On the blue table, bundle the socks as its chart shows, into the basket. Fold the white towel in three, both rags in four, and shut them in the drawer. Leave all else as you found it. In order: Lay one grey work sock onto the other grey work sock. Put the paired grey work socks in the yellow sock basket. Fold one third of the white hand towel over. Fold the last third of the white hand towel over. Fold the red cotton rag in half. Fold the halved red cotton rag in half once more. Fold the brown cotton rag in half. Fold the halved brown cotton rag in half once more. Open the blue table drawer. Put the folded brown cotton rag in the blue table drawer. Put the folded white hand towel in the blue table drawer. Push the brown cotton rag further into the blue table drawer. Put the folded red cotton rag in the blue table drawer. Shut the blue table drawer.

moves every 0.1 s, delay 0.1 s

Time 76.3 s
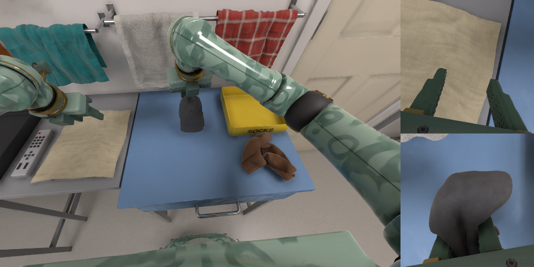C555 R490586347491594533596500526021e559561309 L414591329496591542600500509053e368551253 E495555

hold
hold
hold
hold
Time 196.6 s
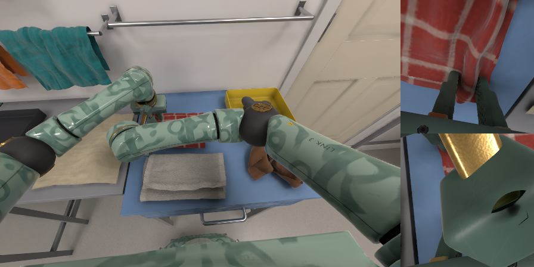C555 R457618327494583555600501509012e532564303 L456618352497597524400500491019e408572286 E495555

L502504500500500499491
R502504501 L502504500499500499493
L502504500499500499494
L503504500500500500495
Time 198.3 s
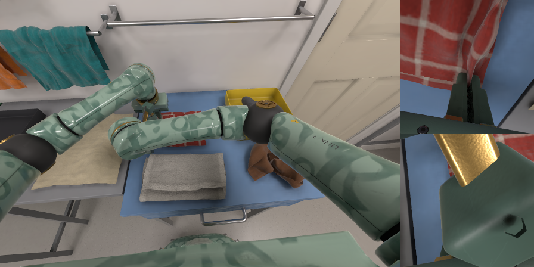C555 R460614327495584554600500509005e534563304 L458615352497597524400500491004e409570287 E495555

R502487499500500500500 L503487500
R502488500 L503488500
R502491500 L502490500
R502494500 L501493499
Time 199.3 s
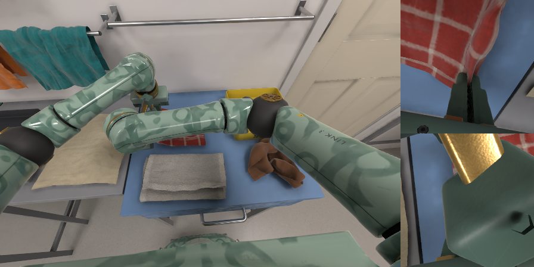C555 R461608327495584554600500509004e535560305 L459609352497597524400500491004e409567289 E495555

R500501500
hold
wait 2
R503497499500500501500 L502497500
R505494499 L505494500500500501500
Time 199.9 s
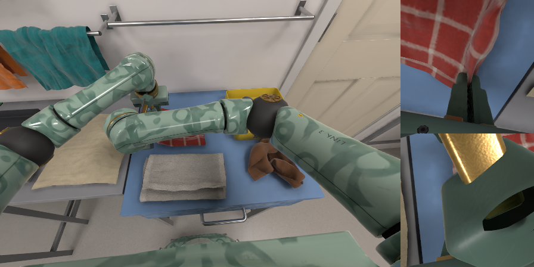C555 R461609327495584554600500509004e535561305 L459609352497597524400500491004e409567289 E495555

R508492500500500502500 L509492500500500502500
R510491501500500503500 L511491500499500503500
R513491501499500503500 L513491501499500503500
R514492501499500503500 L514492501500500504500
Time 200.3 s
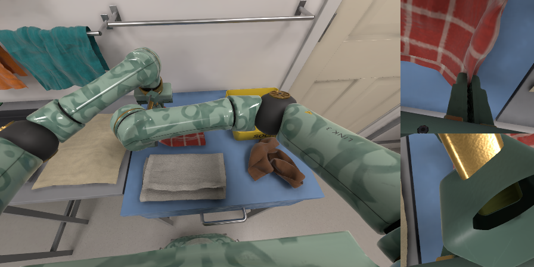C555 R464605327492584554599504509004e539560307 L463606352494597523400496491004e412565291 E495555

R514494501500501503500 L514493501500500504500
R514496501500501504500 L514496500500500504500
R514499501500500504500 L515499500500500504500
R515502501499500504500 L516501501500500504500
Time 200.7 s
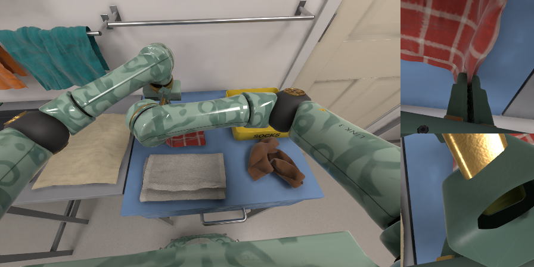C555 R470603327488583554599509509004e547560309 L469604353489597523401491491004e418562295 E495555

R515504501499500504500 L515503501500500504500
R516505501500500504500e522503500 L515505501500500504500
R515506501500500504500 L515506501500500504500
R514506501500500504500 L514506500500500504500
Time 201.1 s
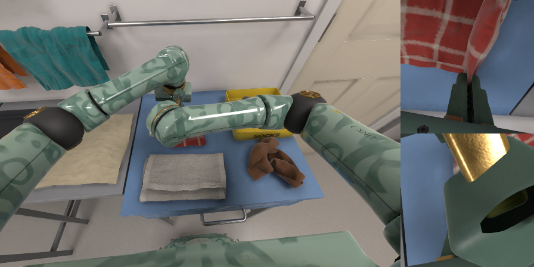C555 R477605328483583553598515509004e556562309 L475606353483596523402485491004e426561297 E495555

R512508501499500503500 L513508500500500503500
R511510501499500502500 L511509500500500502500
R510511500500500502500 L510511500500500502500
R509511500500500502500 L509511500
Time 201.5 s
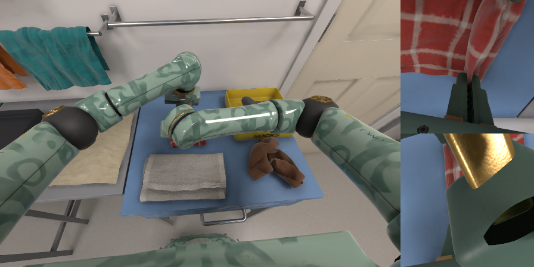C555 R482609329479583552598519509004e564564308 L480609354479595523402481491004e433562298 E495555

R507510500 L507509500500501501500
R504508500500500501500 L504507500500500501500
L502504500500500501500
hold
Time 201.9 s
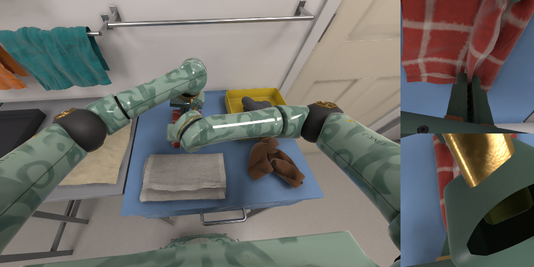C555 R484613329478582553597521509004e568567307 L483613354478595523403479491004e437563298 E495555

hold
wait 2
R502500499500500497512 L502500500500500496513
R505499500501500493527 L504500500500500493527
R506499500501500491500 L506500500501500491500
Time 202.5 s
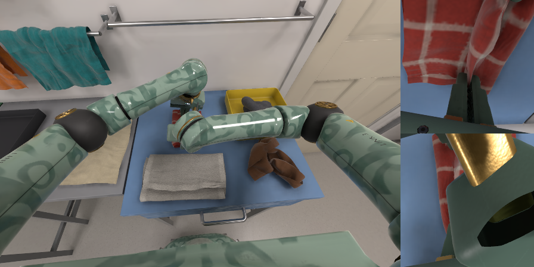C555 R484613329479582553598519509009e568567307 L483613354480595523402481491004e437564298 E495555

R507500500501500491514 L507499500501500491515
R508500500501500491500 L508499500501500491500
R508500500501500491510 L508499501501500491509
R509499501501500491500 L508500501501500491500
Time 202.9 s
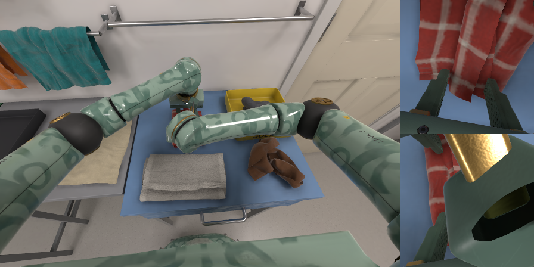C555 R487613329490584554599506509045e565565308 L486613354492597524401494491046e434566297 E495555

R509499501501500491500 L509499500501500491500
R510499500501500492500 L510499500501500492500
R510500500500501493500 L510499501501500493500
R507500500500501495500
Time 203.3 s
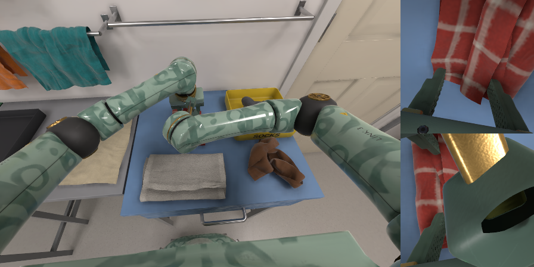C555 R491613329500584555599494510055e563563309 L490613355504597525401506491055e432568296 E495555

L502499500500500498500
hold
hold
R499496500500500500476 L500497499500500500476
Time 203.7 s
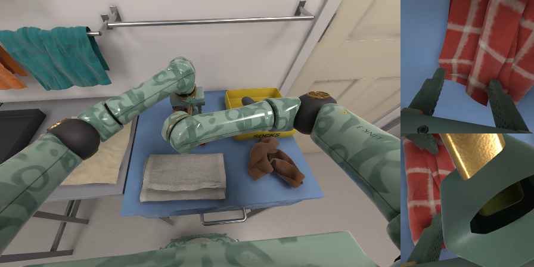C555 R493613330504583555599489509055e562562309 L491613355508597525401511491055e432568295 E495555

R498493499 L498494499
R497490499 L496490499
R495490499500500500482 L495489499500500500483
R493492499 L493491499
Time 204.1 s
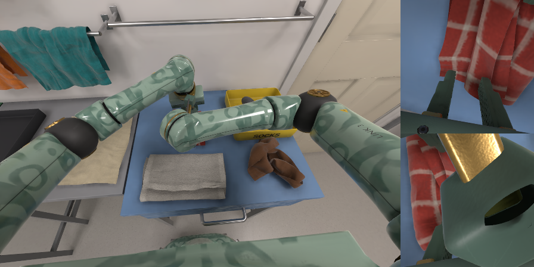C555 R492610330504583555599489509016e561560310 L490610355508597525401511491017e430567296 E495555

R491495498500500498500 L492495498500500498500
R489498499501500497500 L489498498500500497500
R486500499501500496500 L486500497501500496500
R484500499500500496500 L484500497501500496500
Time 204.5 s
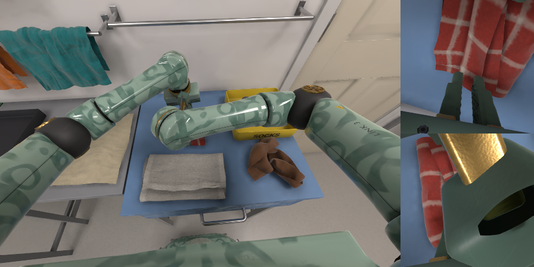C555 R488609329506583555599487509013e556559310 L487609354510596525401513491014e426567295 E495555

R484500499500500496500 L484500496500500496500
R485500499500500496500 L485500497500500496500
R487501499501500496500 L487501497500500496500
R491501499501499496500 L490501497501500496500
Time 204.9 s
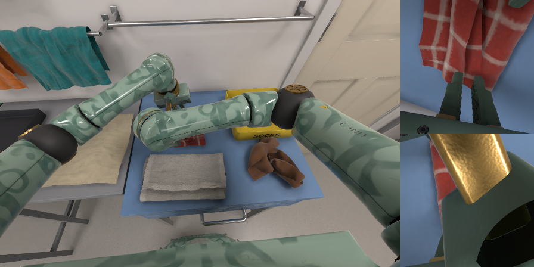C555 R482609329511583555598481508013e547558309 L481609353516595526402519491014e418569292 E495555

R494502499500499496500 L495502498501500496500
R498505500500500498500 L498505499
R500509500 L499508500e502508496
R500512500 L500511500
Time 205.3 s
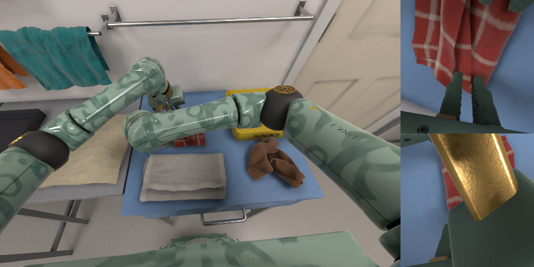C555 R479611329515582556597476509013e542559308 L478611352521594527403524492014e415572289 E495555

R500512499 L501513499
R500511499 L500511499500500500500
R500508499 L500509499
R500505500
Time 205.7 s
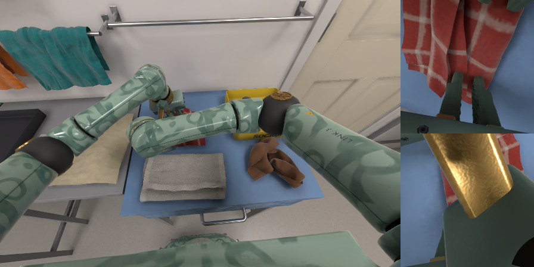C555 R479615329515582556597476509013e542561307 L478615352521594526403524492014e415575288 E495555

L500501500
hold
hold
R500500499
R501500499500500501509 L501499500500500501508
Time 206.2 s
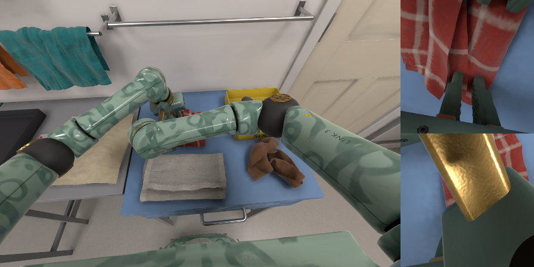C555 R479617329515582556597476509013e542562307 L478616352521594526403524491014e416575287 E495555

R503500499500500504500 L503499500500500504500
R505500500499500506516 L505499500499500506515
R506500501499500506500 L506500500499500506500
R506500501500500505509 L506500500500500506509
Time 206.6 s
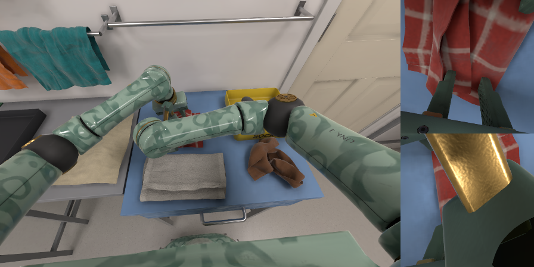C555 R480616329510583555598482509030e545562308 L479616353515595525402518491030e418574289 E495555

R506500500500500505500 L505500500500500505500
R506501500499500504509 L505500499499500504509
R506500501499500503500 L506500500499500503500
R506500501500500502509 L506499500500500502509
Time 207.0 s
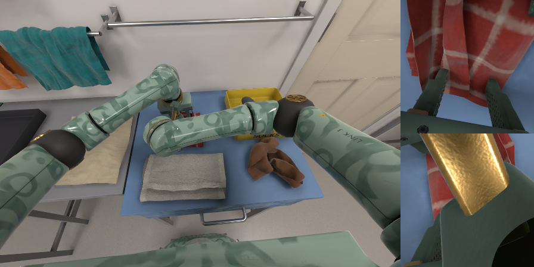C555 R483617329505583555599489509048e551563308 L481617353509596525401511491048e422573291 E495555

R506500500500500502500 L506499500500500502500
R504500500 L504500500
R502500500
hold
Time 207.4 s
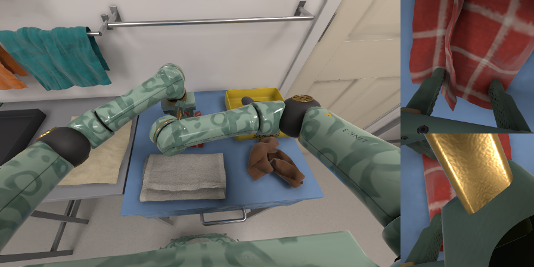C555 R485617330502584555599491509057e554564308 L483617353507597525401509491057e425572292 E495555

hold
hold
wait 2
R502500500500500501509 L502499499500500501509
R505500500500500501518 L505499500500500501518
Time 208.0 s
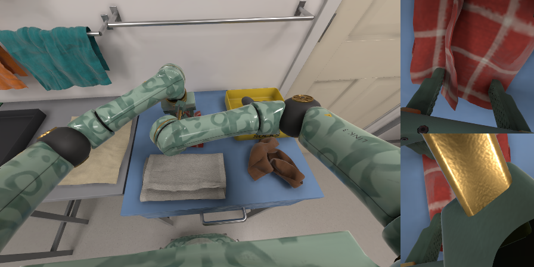C555 R485617330502584555599491509060e555564308 L483617353507597525401509491057e425572292 E495555

R506500500500500501500 L506499500500500501500
R505500500500500501509 L505500500500500501509
R505500500500500501500 L505500500500500501500
R506500500500500501509 L506499500500500501509
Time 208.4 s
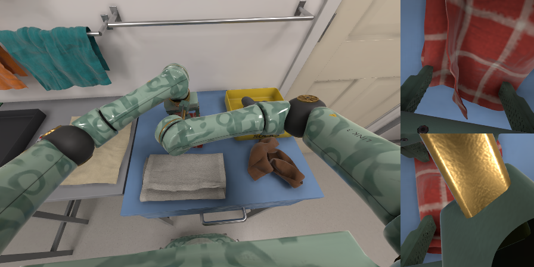C555 R487617330501584555599493509084e558564308 L485617353505597524401507491084e427571293 E495555

R506500500 L506499500500500501500
R505500500500500501508 L505500500500500501509
R505500501 L505500500
R505500501 L506499500500500501500
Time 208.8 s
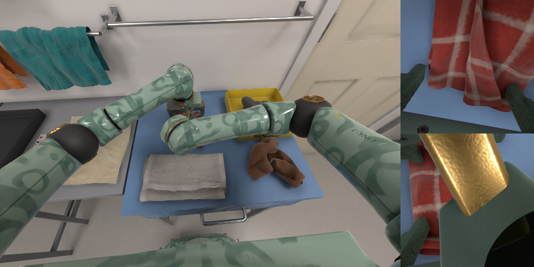C555 R489617330499584555599495509102e561564308 L488617353503597524401506491102e430571294 E495555

hold
hold
R501500499
hold
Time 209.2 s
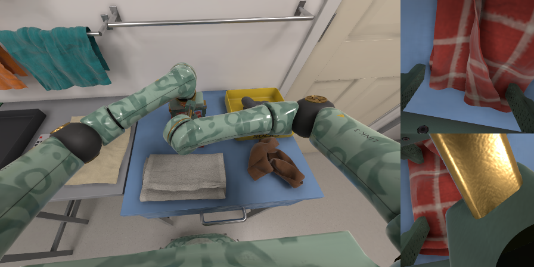C555 R490617330499584555599495509101e562564308 L489616353503597524401505491102e432570294 E495555

hold
L497497501
L495495503
L494494504500500499500
